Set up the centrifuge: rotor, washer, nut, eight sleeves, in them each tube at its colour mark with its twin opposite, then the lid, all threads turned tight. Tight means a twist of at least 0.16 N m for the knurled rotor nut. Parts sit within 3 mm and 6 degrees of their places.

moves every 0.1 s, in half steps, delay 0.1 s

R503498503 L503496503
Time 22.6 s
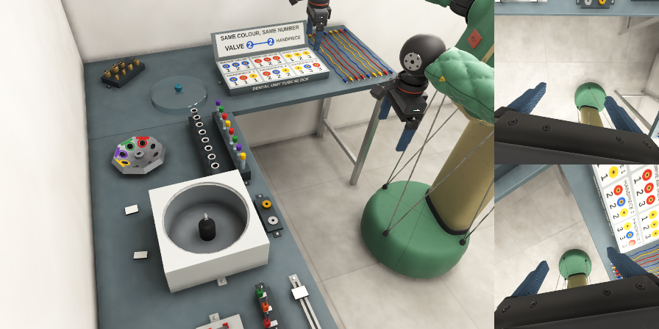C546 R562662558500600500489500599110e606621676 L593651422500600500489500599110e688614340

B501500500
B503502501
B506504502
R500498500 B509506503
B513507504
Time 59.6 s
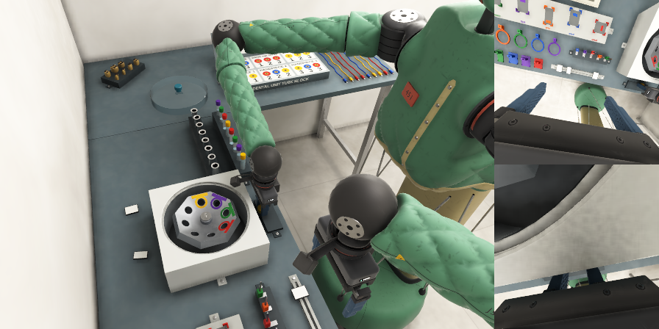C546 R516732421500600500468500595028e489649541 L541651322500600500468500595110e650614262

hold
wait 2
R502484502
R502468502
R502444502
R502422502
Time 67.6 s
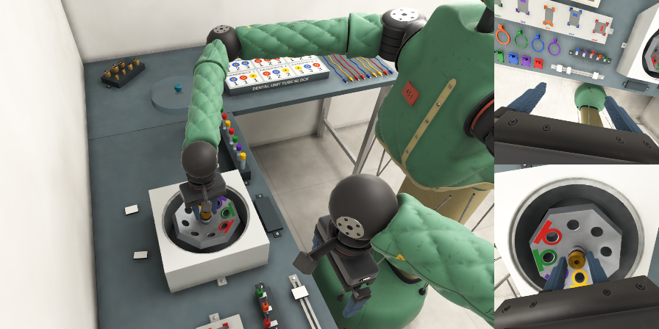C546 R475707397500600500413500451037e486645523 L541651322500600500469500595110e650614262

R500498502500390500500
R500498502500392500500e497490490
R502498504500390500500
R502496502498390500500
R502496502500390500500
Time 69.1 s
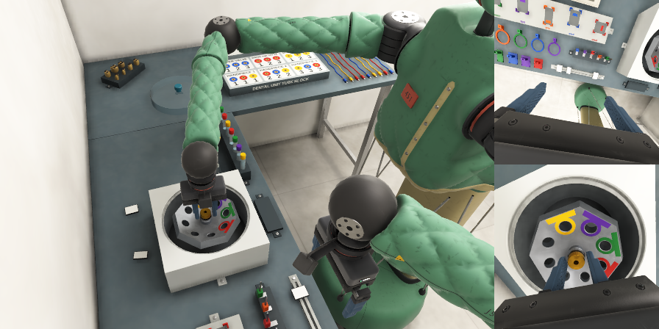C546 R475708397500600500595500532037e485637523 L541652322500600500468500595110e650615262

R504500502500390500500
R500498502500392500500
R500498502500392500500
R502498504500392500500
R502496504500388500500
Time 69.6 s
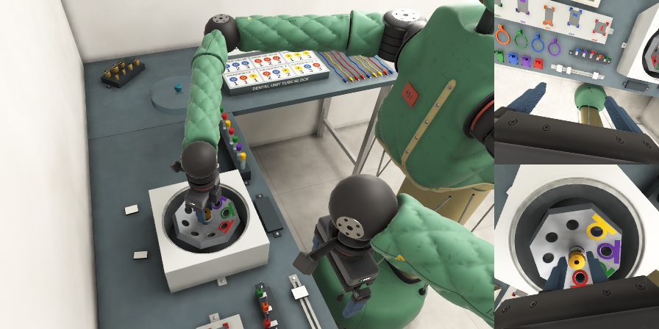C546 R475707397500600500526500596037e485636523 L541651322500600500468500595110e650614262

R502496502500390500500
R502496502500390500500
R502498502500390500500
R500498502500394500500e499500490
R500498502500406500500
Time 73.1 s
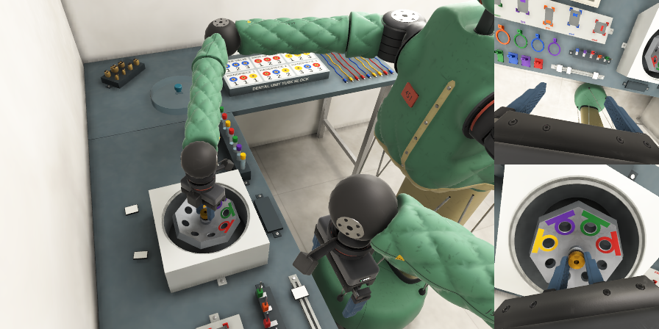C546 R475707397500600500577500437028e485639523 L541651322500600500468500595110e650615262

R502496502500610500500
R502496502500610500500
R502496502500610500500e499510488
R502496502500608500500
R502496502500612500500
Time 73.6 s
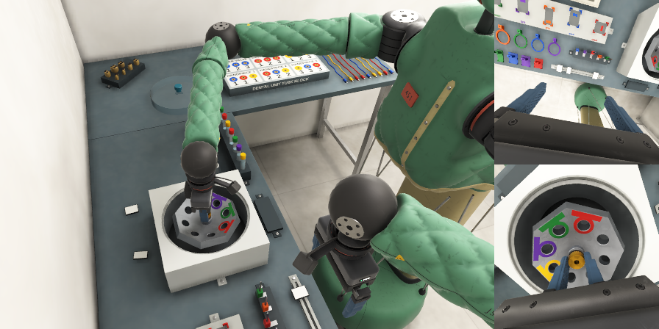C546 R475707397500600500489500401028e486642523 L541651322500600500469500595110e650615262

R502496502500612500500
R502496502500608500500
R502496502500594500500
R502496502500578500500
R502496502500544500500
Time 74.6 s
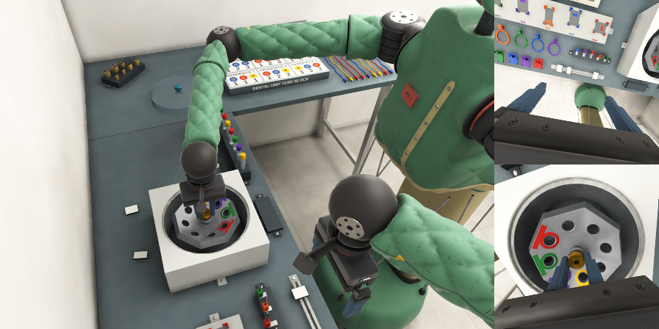C546 R475707397500600500404500471028e486646523 L541651322500600500468500595110e650615262

hold
hold
R502496502500496500500
R502498502500472500500
R500498504498442500500e499494490
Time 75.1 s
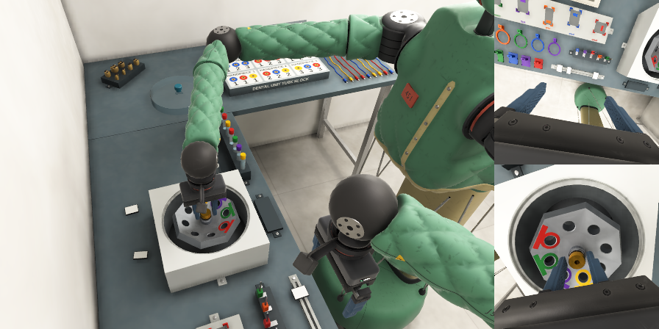C546 R475707397500600501405500468037e486646523 L541651322500600500468500595110e650615262

R500498504498414500500
R500496504500400500500
R502498502500392500500
R502496502500390500500
R502496502500390500500
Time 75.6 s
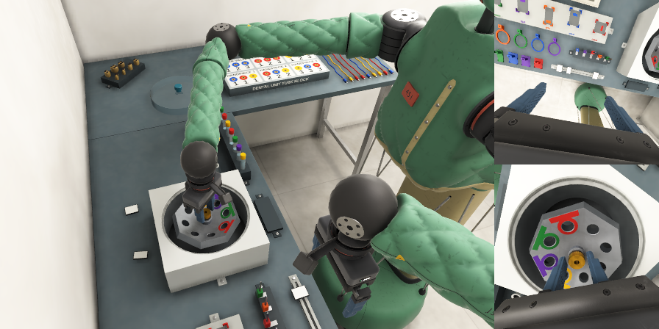C546 R475707397500600500460500408037e486643523 L541651322500600500469500595110e650614262

R502496502498390500500e497490486
R500496502498390500500
R500496504500390500500
R502496502500388502500
R502496502498388500500
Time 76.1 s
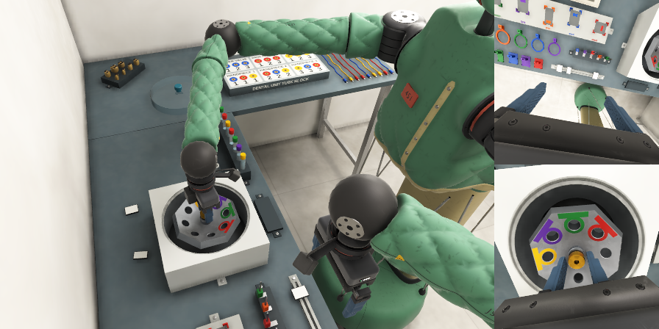C546 R475707397500600501555500417037e485640523 L541651322500600500468500595110e650615262

R502498502500390500500
R500496504500392500500e499496490
R502498502500392500500
R502496502500390500500
R502500502500388500500
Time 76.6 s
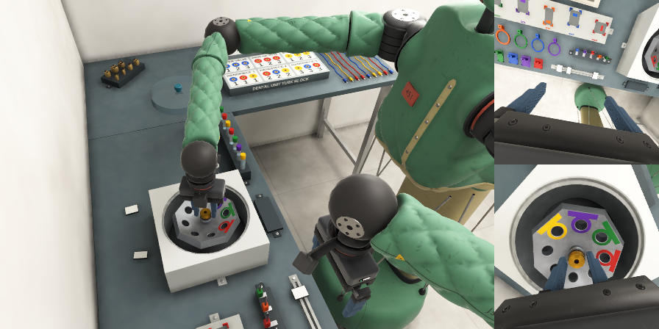C546 R475707397500600501599500512037e485638523 L541651322500600500469500595110e650614262

R500496502498390500500
R500498504500390500500e500498492
R502498504500392500500
R502496502500390500500
R502498502500390500500
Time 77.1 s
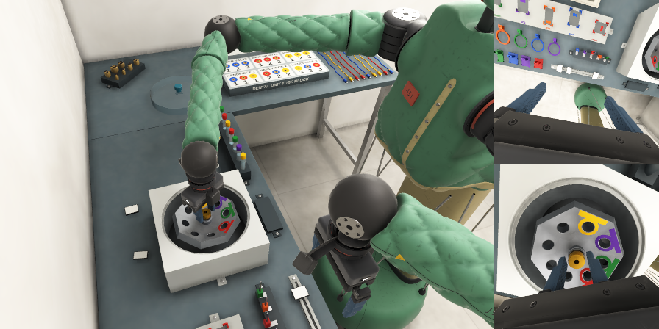C546 R475707397500600500553500585037e485637523 L541651322500600500469500595110e650614262

R502496502500392500500
R502496502500390500500e499498490
R500496502500390500500 Le488506501
R500496502500390500500e499496486
R502500504500390500500 Le490506501
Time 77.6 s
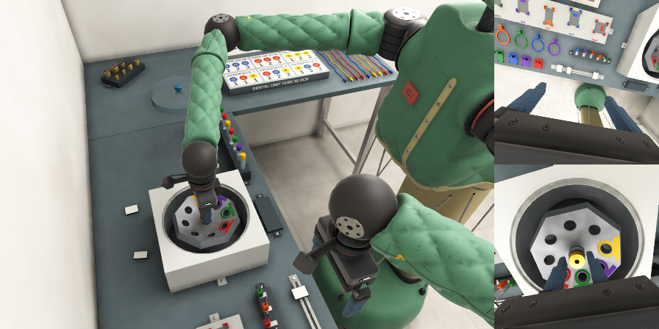C546 R475707397500600500457500590037e485635523 L541652322500600500469500595110e650614262

R502494502500394500500e499498490
R502500504500408500500 Le488510501
R500492502500424500500e499498488
R502500504500454500500e497502488
hold
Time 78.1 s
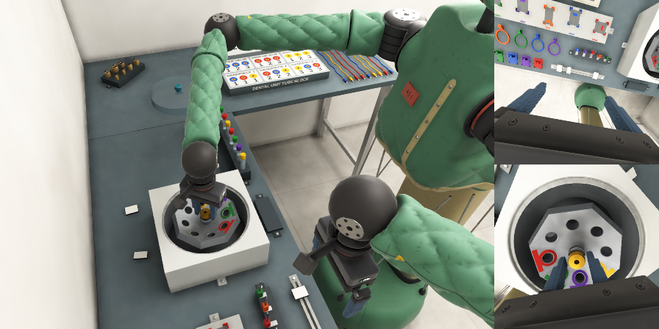C546 R475707397500600500405500530037e485635523 L541651322500600500468500595110e650614262

hold
R500494502500500500463
hold
hold
hold
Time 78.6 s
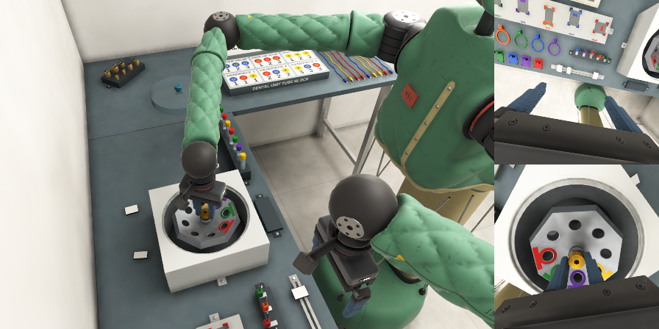C546 R475707397500600500404500528029e485634523 L541651322500600500468500595110e650615262

R502498502500506500500
R502498502500530500500
R502498502500558500500
R502496502500584500500
R502496502500600500500
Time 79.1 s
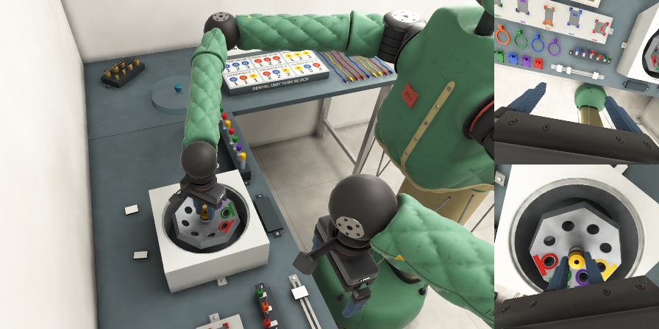C546 R475707397500600500416500554028e485634523 L541651322500600500469500595110e650615262

R502496502500608500500
R502496502500610500500
R502496502500610500500e499506486
R502496502500610500500
R502496502500610500500
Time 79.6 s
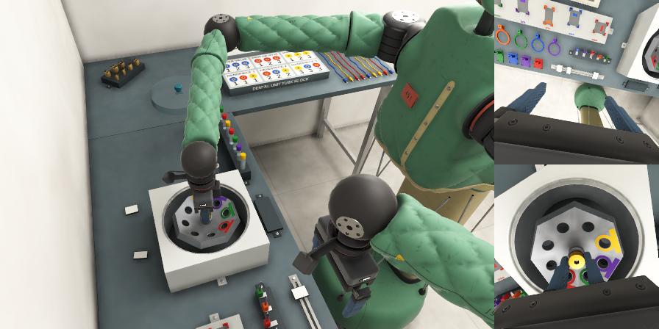C546 R475707397500600500498500600028e485636523 L541651322500600500469500595110e650615262

R502496502500608500500
R502496502500610500500
R502496502500608500500
R502496502500610500500
R502496502500610500500e499506488
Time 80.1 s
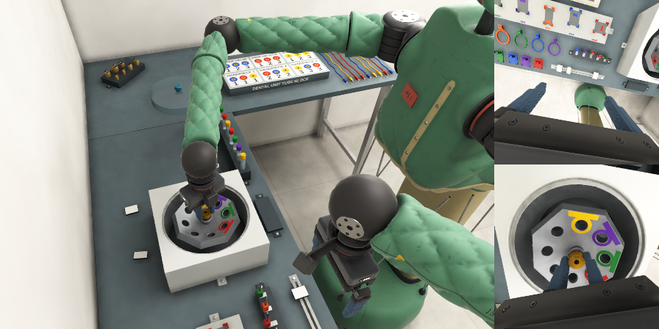C546 R475707397500600500582500557028e485637523 L541651322500600500469500595110e650615262

R502496502500612500500
R502496502500610500500
R502496502500610500500
R502496502500612500500
R502496502500608500500
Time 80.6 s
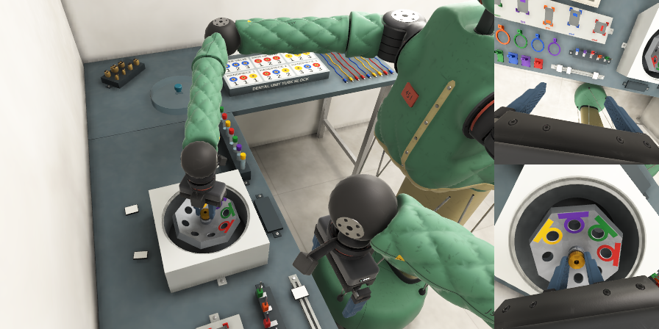C546 R475707397500600500592500461028e485639523 L541651322500600500468500595110e650615262

R502496502500610500500
R502496502500612500500e499508488
R502496502500610500500
R502496502500608500500
R502496502500610500500
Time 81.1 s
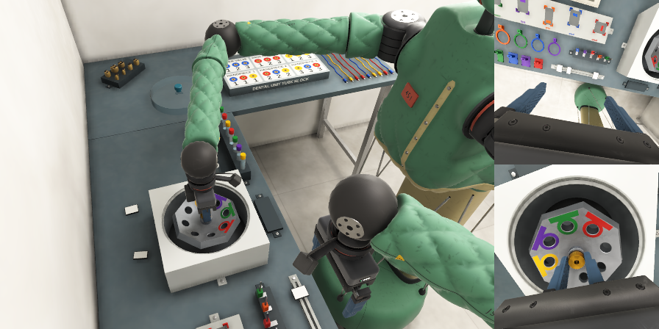C546 R475707397500600500509500400028e485641523 L541651322500600500468500595110e650615262

R502496502500612500500
R502496502500610500500
R502496502500610500500
R502496502500610500500
R502496502500596500500e501512490
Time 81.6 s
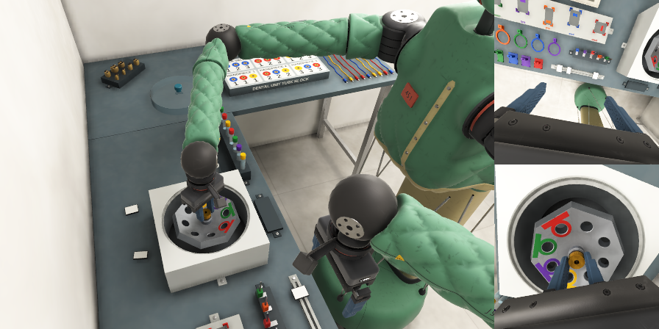C546 R475707397500600500421500438028e486645524 L541651322500600500469500595110e650615262

R502494502500576500500
R502494502500544500500
hold
hold
R502494502500500500500
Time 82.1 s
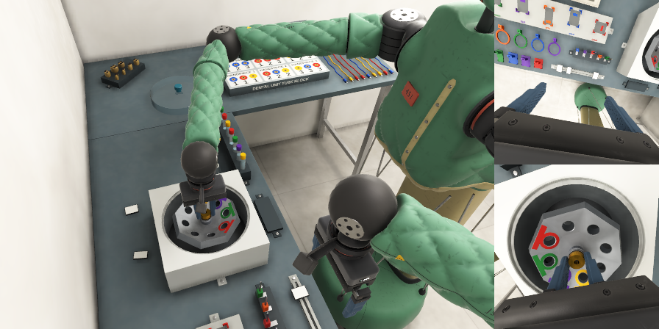C546 R475707397500600500405500470028e486645524 L541651322500600500469500595110e650614262

R502494502500500500510
R502494502500500500508
hold
hold
R500500504500496500500
R500500504500472500500
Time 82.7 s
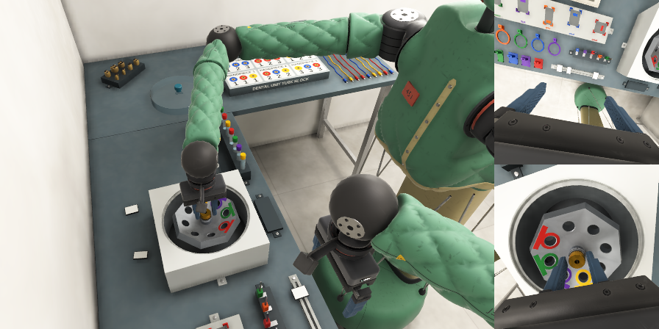C546 R475707397500600500404500470036e486645523 L541651322500600500468500595110e650614262

R502498504500442500500
R502496502500416500500
R502496502500400500500
R502496502500390500500e497490488
R502498502500392500500
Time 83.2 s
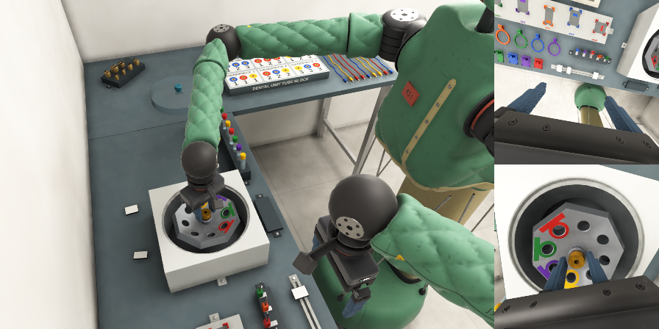C546 R475707397500600500435500424036e486644523 L541651322500600500469500595110e650614262

R500496502498390500500
R500496502498388500500
R502498504500390500500
R502498504500388500500e499494488
R502496502500390500500
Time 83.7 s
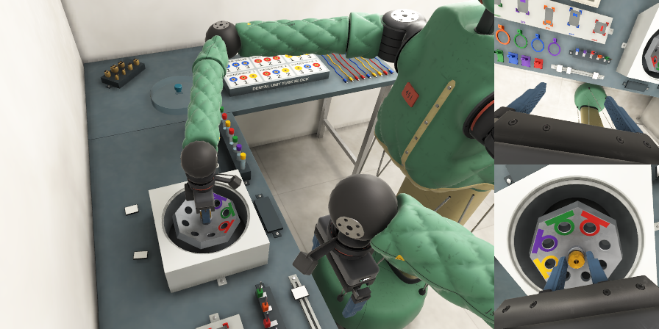C546 R475707397500600500538500408036e486641523 L541651322500600500469500595110e650614262

R502496502500390500500
R502498502500390500500
R500496502498392500500
R500496502498390500500
R500498504500388500500e497492486
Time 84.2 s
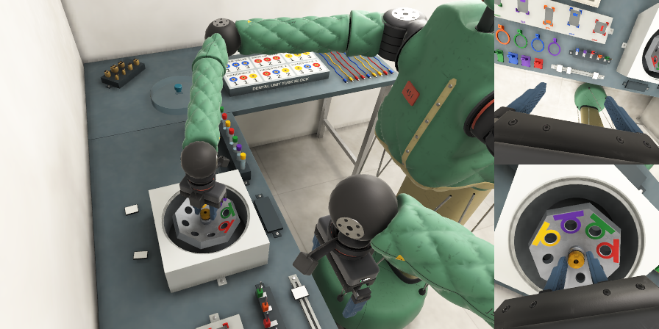C546 R475707397500600500596500471036e485639523 L541651322500600500469500595110e650614262

R502496504500390500500 Le488508501
R502496502500392500500
R502492502498390500500
R502500504500388500500
R500498504500390500500
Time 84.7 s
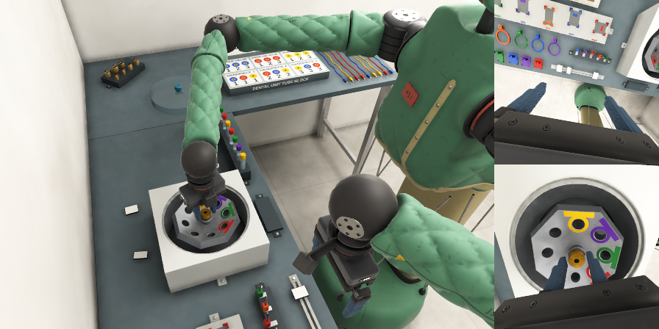C546 R475707397500600500576500565036e485636523 L541651322500600500469500595110e650614262

R500498502500390500500
R502498502500390500500
R502496502500390500500
R502496502500390500500
R502496502500390500500e499500490
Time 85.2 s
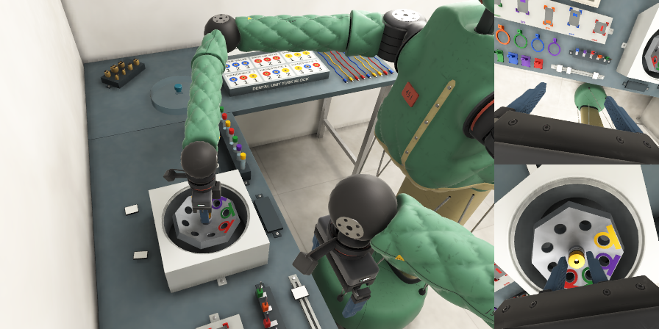C546 R475707397500600500487500599036e485636523 L541651322500600500469500595110e650615262

R502498502500390500500
R502498502500394500500
R502498502500406500500
R500496502500422500500
R500496504500456500500e500500492
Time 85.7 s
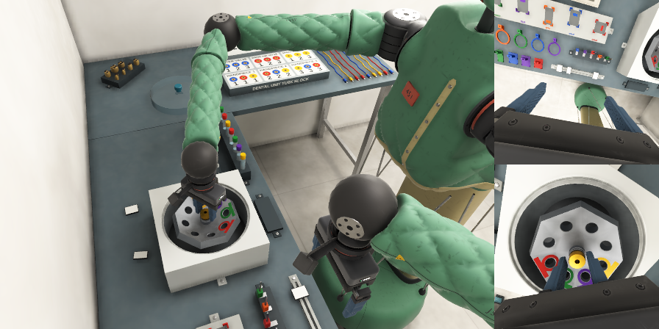C546 R475707397500600500409500541036e485635522 L541651322500600500468500595110e650614262

R502498504500484500500
hold
R502498502500500500463
hold
hold
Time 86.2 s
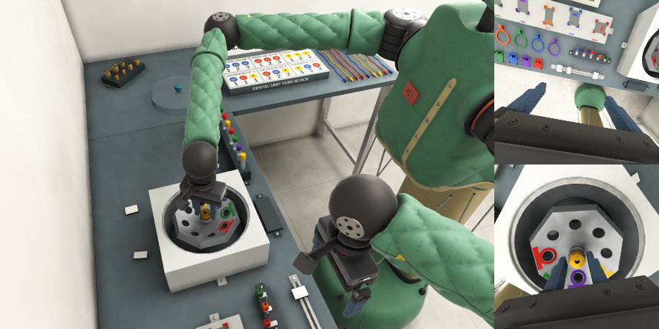C546 R475707397500600501404500528029e485634522 L541651322500600500468500595110e650614262

hold
R502496502498506500500
R502496502498530500500
R502496502500558500500
R502496502500584500500
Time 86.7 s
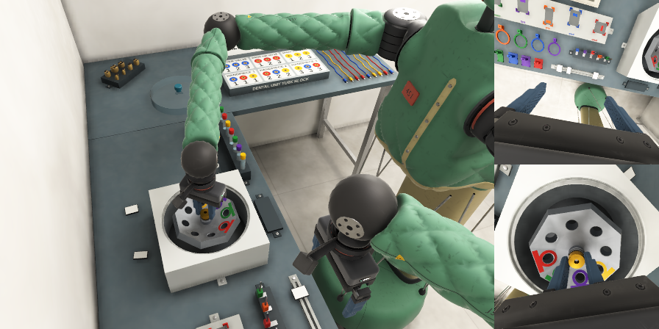C546 R475707397500600500409500541029e485634523 L541651322500600500469500595110e650614262

R502496502500600500500e499510490
R502496502500608500500
R502496502500610500500
R502496502500610500500e499508490
R502496502500612500500
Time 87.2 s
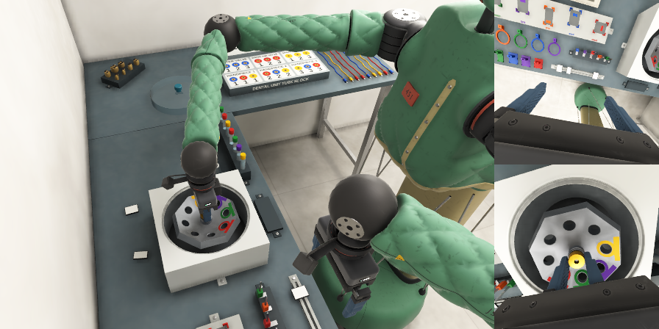C546 R475707397500600500478500597029e485636523 L541651322500600500468500595110e650614262

R502496502500610500500
R502496502500612500500
R502496502500612500500
R502496502500608500500e499508488
R502496502500610500500
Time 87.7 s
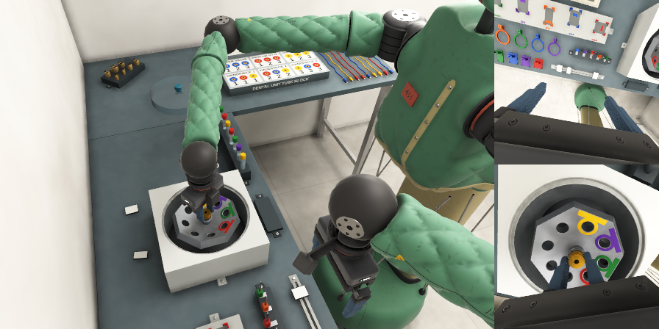C546 R475707397500600500570500571029e485637523 L541651322500600500469500595110e650614262

R502496502500610500500
R502496502500612500500
R502496502500610500500
R502496502500612500500e499508488
R502496502500610500500
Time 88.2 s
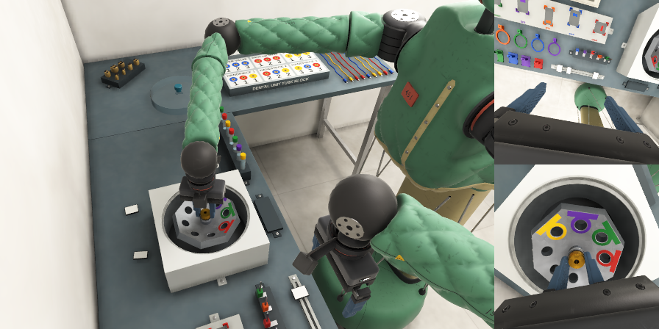C546 R475707397500600500598500480029e485639523 L541651322500600500469500595110e650615262

R502496502500610500500
R502496502500610500500
R502496502500610500500
R502496502500610500500
R502496502500610500500
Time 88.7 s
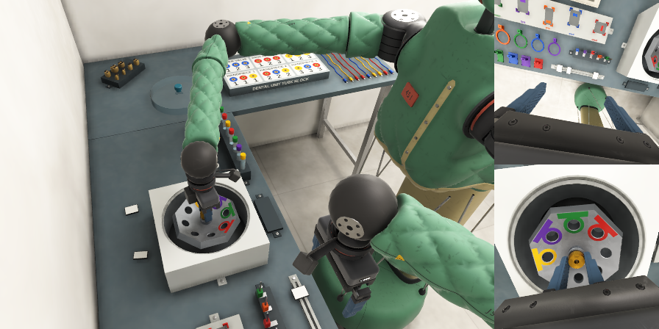C546 R475707397500600500528500404029e486641523 L541651322500600500468500595110e650615262

R502494502500612500500e499508488
R502494502500610500500
R502494502500610500500
R502494502500610500500
R502494502500610500500
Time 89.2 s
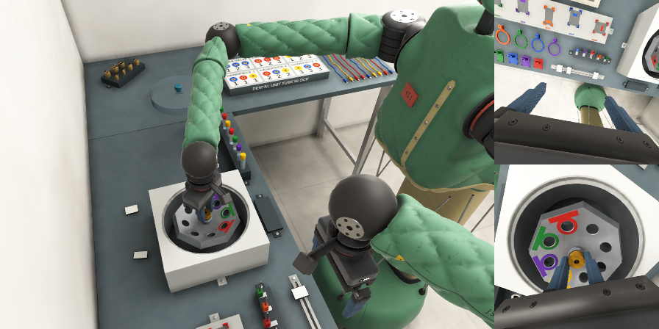C546 R475707397500600500442500418029e486643523 L541651322500600500468500595110e650615262

R502494502500596500500
R502494502500576500500
R502494502500544500500
hold
hold
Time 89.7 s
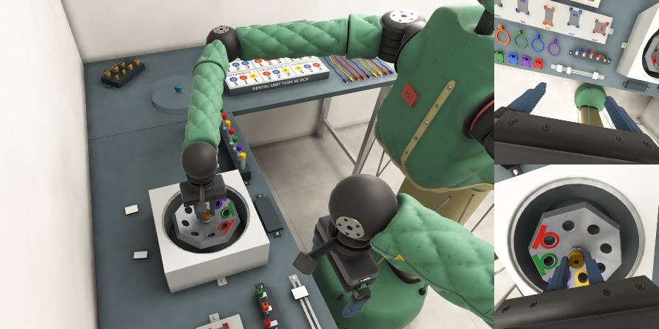C546 R475707397500600500404500470029e486645524 L541651322500600500469500595110e650615262

hold
R502494502500500500510
R502494502500500500508
hold
hold
R500500504500484500500
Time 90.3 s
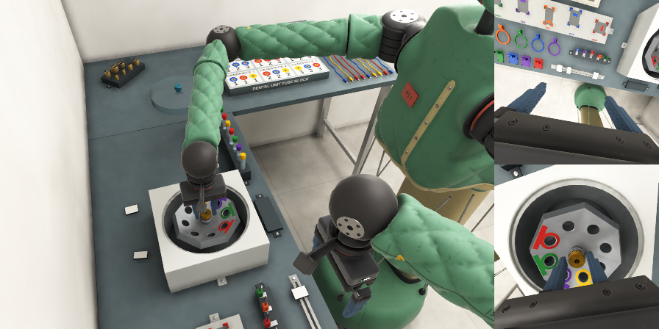C546 R475707397500600500404500471037e486645523 L541651322500600500468500595110e650615262

R500498504500456500500e500498492
R502498502500426500500
R502496502500404500500
R502498502500392500500
R500496502500386500500e497488488
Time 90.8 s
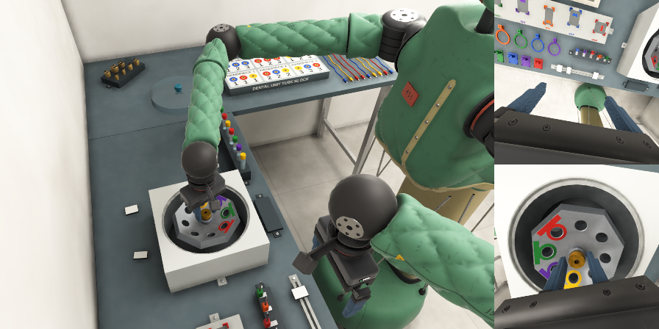C546 R475707397500600501428500430037e486644523 L541651322500600500469500595110e650614262

R502496502500384500500
R502496502498384500500
R502498504500384500500
R500498504500386500500
R502496502500386500500
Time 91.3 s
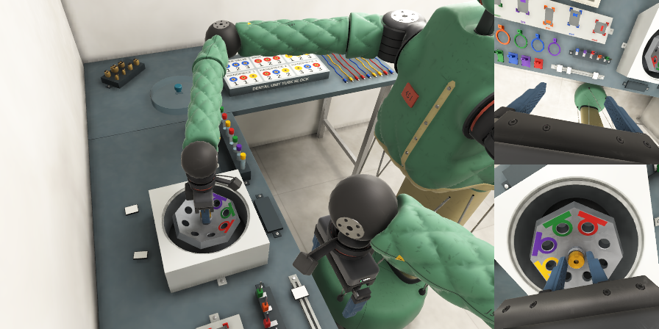C546 R475707397500600500533501406037e485641523 L541651322500600500468500595110e650615262

R502496502500386500500e499496490
R502496502500386500500
R500496502500388500500
R502498502500386500500
R500496502498386500500e500498492
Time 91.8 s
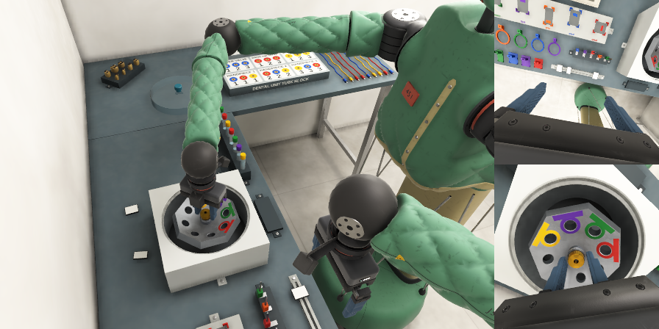C546 R475707397500600501598500480037e485639523 L541651322500600500469500595110e650614262

R502498504500388500500
R502498504500388500500
R502498502500386500500
R500496502500388500500
R500496502500386500500
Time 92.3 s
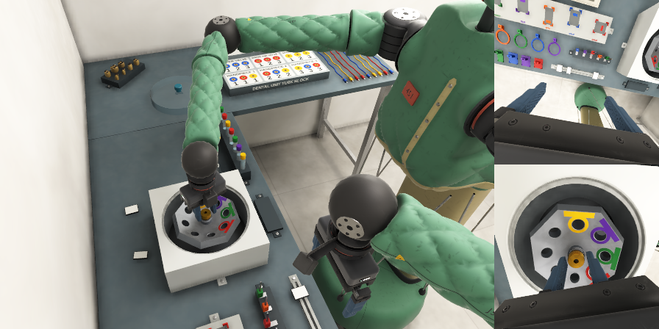C546 R475707397500600500575500566037e485637523 L541651322500600500469500595110e650614262

R502496502500386500500e497496488
R502496504500384500500 Le488508501
R502496504500386500500
R500494502500394500500
R502502504500410500500
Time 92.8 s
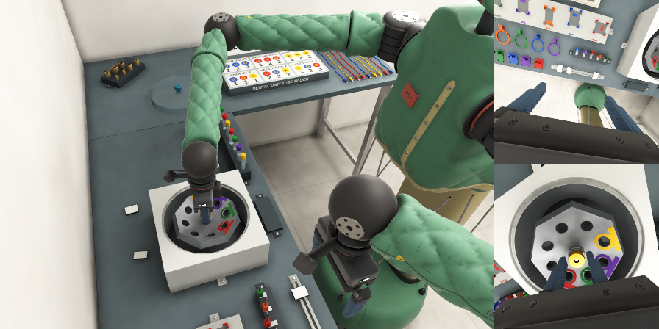C546 R475706397500600500482500598037e485634523 L541651322500600500468500595110e650614262

R502498502500436500500
R502496502500472500500
hold
R500496502500500500500
R502496502500500500463
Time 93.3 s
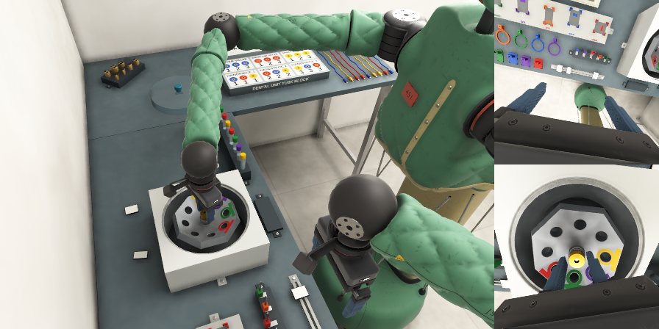C546 R475707397500600500439500579037e485634523 L541651322500600500469500595110e650615262

hold
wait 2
R502498502
hold
R502498502500514500500
R502498502500542500500
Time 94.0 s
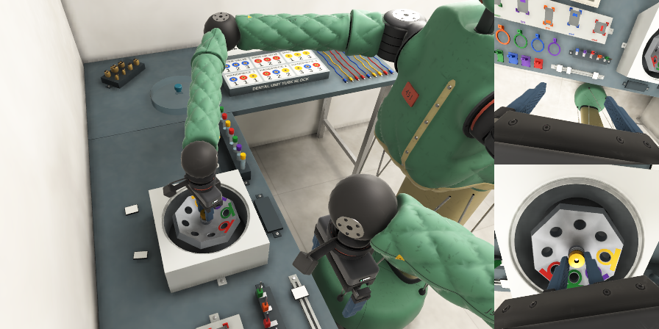C546 R475707397500600500439500579029e485634523 L541651322500600500469500595110e650615262

R502498502498570500500
R502498502500590500500
R502498502500602500500
R502498502498604500500e499508490
R502498502498604500500
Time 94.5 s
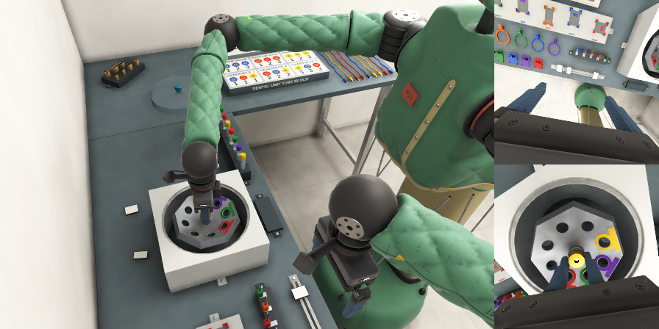C546 R475707397500600501499499600029e485636523 L541651322500600500468500595110e650615262

R502498502500606500500
R502498502500604500500
R502498502498606500500
R502498502500606500500
R502498502500606500500e499508488
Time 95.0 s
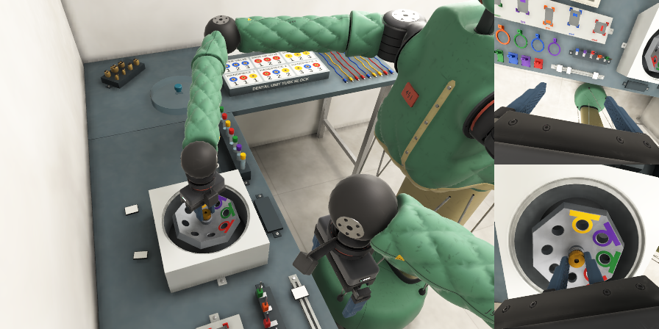C546 R475707397500600500586500552029e485638523 L541651322500600500469500595110e650615262

R502498502500606500500
R502496502500606500500
R502496504500606500500
R502496504500604500500
R502496504500606500500
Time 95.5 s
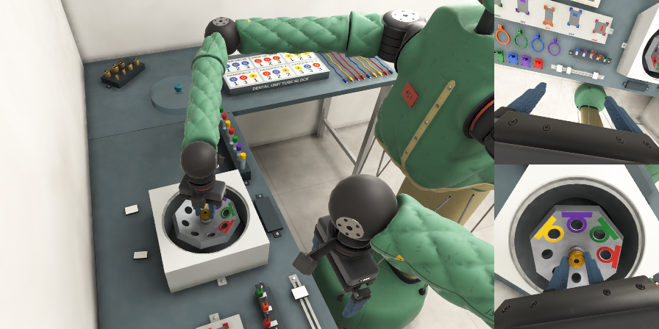C546 R475707397500600500595500469029e485639523 L541651322500600500469500595110e650615262

R502496502500604500500
R502496502500606500500
R502496502500608500500e499506486
R502496502500606500500
R502496502500608500500
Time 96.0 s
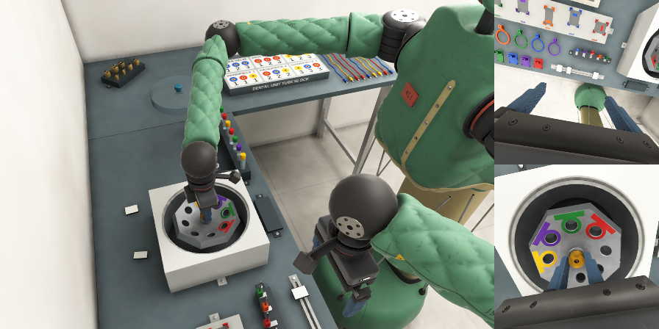C546 R475707397500600500530500405028e485641523 L541651322500600500469500595110e650615262

R502496502500600500500
R502498502500588500500
R502498502500574500500
R500498502500570500500
R500498504500568500500
